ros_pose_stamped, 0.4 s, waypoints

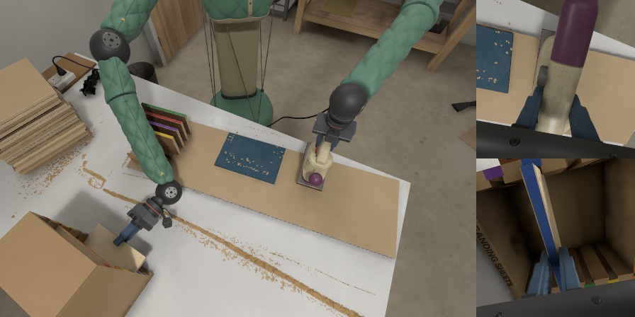R 1131 -450 903, 73 -68 0, 0 0 100, 12. L 897 221 991, 0 0 -100, 42 91 0, 34. Base. Camera 1306 -76 1669, -49 1 -87, 8 100 -3
right_pose: {position: {x: 1.1313, y: -0.4499, z: 0.9032}, orientation: {x: 0.648, y: 0.283, z: 0.283, w: 0.648}}
right_gripper: {position: 0.0116}
left_pose: {position: {x: 0.8967, y: 0.2212, z: 0.9905}, orientation: {x: -0.217, y: -0.976, z: 0.000, w: 0.002}}
left_gripper: {position: 0.0343}
base: {forward: 0.0000, left: 0.0000, turn_left: 0.000}

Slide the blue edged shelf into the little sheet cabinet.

right_pose: {position: {x: 1.1656, y: -0.4742, z: 0.9044}, orientation: {x: 0.646, y: 0.281, z: 0.285, w: 0.650}}
right_gripper: {position: 0.0000}
left_pose: {position: {x: 0.8968, y: 0.2214, z: 0.9951}, orientation: {x: -0.218, y: -0.976, z: -0.001, w: 0.003}}
left_gripper: {position: 0.0244}
base: {forward: 0.0000, left: 0.0001, turn_left: 0.000}
